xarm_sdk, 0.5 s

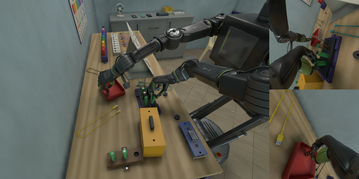R 727 -95 66, 4 -44 -90, 100 10 0, 9, tips 16 36 123, 24 61 125, 5 59 125, -10 43 56, -22 42 50. L 484 39 90, 37 22 -91, -77 61 -16, 9, tips 10 -32 124, 24 -57 125, 6 -55 124, -10 -43 56, -22 -42 51. Base. Camera 671 503 566, -13 -73 -67, -98 18 0
right.set_servo_cartesian([726.6, -94.8, 66.3, -179.8, 26.1, 95.8])
right.set_gripper_position(83)
right.move_thumb(15.5, 35.7, 123.4)
right.move_index(23.7, 61.5, 124.9)
right.move_middle(5.5, 58.7, 124.8)
right.move_ring(-10.0, 43.0, 55.9)
right.move_little(-22.1, 42.4, 50.5)
left.set_servo_cartesian([483.9, 39.1, 89.6, -169.7, 23.0, -124.5])
left.set_gripper_position(80)
left.move_thumb(10.3, -32.4, 123.6)
left.move_index(24.3, -57.3, 124.7)
left.move_middle(5.8, -55.5, 124.0)
left.move_ring(-10.1, -43.4, 55.6)
left.move_little(-21.8, -41.7, 50.5)
base.move(0.0, 0.0, 0.0)

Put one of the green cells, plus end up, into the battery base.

right.set_servo_cartesian([726.5, -94.7, 66.5, -179.8, 26.2, 95.8])
right.set_gripper_position(0)
right.move_thumb(18.1, 54.7, 115.9)
right.move_index(21.5, 46.3, 119.4)
right.move_middle(5.5, 52.8, 122.3)
right.move_ring(-10.1, 43.2, 55.9)
right.move_little(-21.5, 41.9, 50.8)
left.set_servo_cartesian([493.6, 34.3, 84.0, -179.9, 21.1, -128.3])
left.set_gripper_position(0)
left.move_thumb(15.7, -46.6, 119.5)
left.move_index(20.8, -44.7, 119.2)
left.move_middle(5.6, -51.0, 122.3)
left.move_ring(-10.3, -43.7, 55.4)
left.move_little(-21.2, -41.2, 50.9)
